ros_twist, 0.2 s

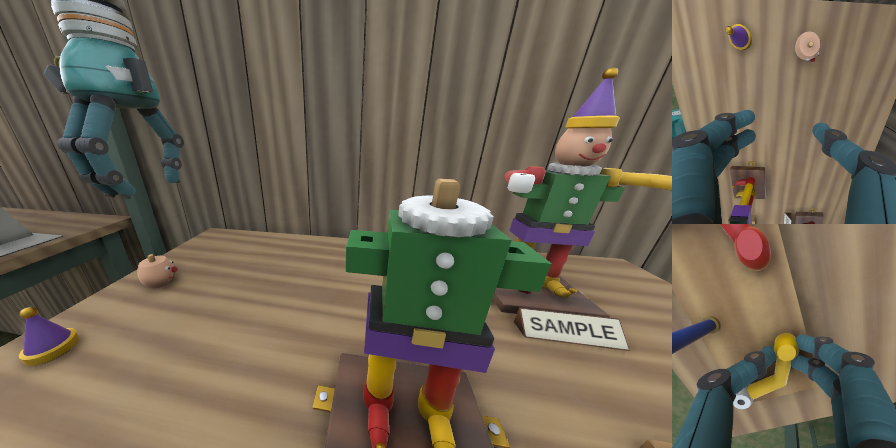R 429 -337 825, 0 1 -100, 100 1 0, 15, tips 0 -15 145, 12 20 147, -12 14 146. L 360 402 1001, 0 0 -100, 97 26 0, 60, tips 0 39 146, 12 -38 147, -12 -38 147. Base. Head 25 22. Camera 192 39 1058, 84 39 -38, 42 -91 0

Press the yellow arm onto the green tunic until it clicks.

right_twist: {linear: {x: -0.001, y: 0.004, z: 0.123}, angular: {x: 0.00, y: 0.00, z: 0.00}}
right_gripper: {position: 0.000}
right_thumb: {thumb_x: 0.000, thumb_y: 0.016, thumb_z: -0.017}
right_index: {index_x: 0.000, index_y: -0.015, index_z: -0.011}
right_middle: {middle_x: 0.000, middle_y: -0.010, middle_z: -0.009}
left_twist: {linear: {x: 0.000, y: 0.000, z: 0.000}, angular: {x: 0.00, y: 0.00, z: 0.00}}
left_gripper: {position: 0.061}
left_thumb: {thumb_x: 0.000, thumb_y: 0.000, thumb_z: 0.000}
left_index: {index_x: 0.000, index_y: 0.000, index_z: 0.000}
left_middle: {middle_x: 0.000, middle_y: 0.000, middle_z: 0.000}
cmd_vel: {linear: {x: 0.000, y: 0.000}, angular: {z: 0.00}}
head: {pan: 0.00, tilt: 0.00}
